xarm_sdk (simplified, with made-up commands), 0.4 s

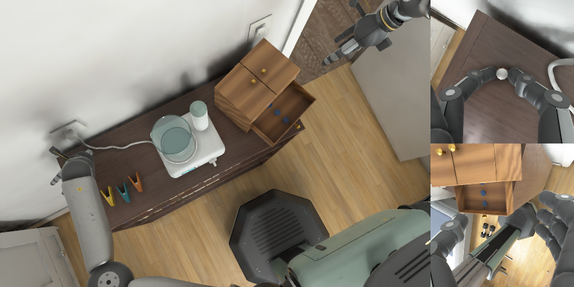R 550 -251 1320, 11 49 -87, 29 -85 -44, 85, tips 0 -52 145, 23 50 147, 0 50 147, -23 50 147. L 667 569 1071, 35 23 -91, 44 -90 -6, 12, tips 0 16 145, 23 -98 133, 0 -14 147, -23 -103 129. Camera 336 233 2208, 16 -8 -98, -46 -89 0
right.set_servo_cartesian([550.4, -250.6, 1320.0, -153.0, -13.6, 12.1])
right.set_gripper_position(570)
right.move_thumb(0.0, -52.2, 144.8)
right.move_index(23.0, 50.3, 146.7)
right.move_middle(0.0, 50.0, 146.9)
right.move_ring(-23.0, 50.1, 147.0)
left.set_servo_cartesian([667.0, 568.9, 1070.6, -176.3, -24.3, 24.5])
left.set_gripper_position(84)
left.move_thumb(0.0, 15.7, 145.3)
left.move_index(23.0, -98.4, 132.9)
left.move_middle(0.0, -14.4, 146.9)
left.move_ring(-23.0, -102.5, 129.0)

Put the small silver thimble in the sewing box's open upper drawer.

right.set_servo_cartesian([550.4, -250.5, 1320.1, -153.0, -13.6, 12.1])
right.set_gripper_position(575)
right.move_thumb(0.0, -52.4, 144.7)
right.move_index(23.0, 50.2, 146.6)
right.move_middle(0.0, 50.1, 146.9)
left.set_servo_cartesian([667.0, 568.9, 1070.5, -176.3, -24.3, 24.5])
left.set_gripper_position(0)
left.move_thumb(0.0, 9.3, 142.5)
left.move_index(23.0, -93.0, 137.4)
left.move_middle(0.0, -4.6, 142.4)
left.move_ring(-23.0, -94.8, 135.4)
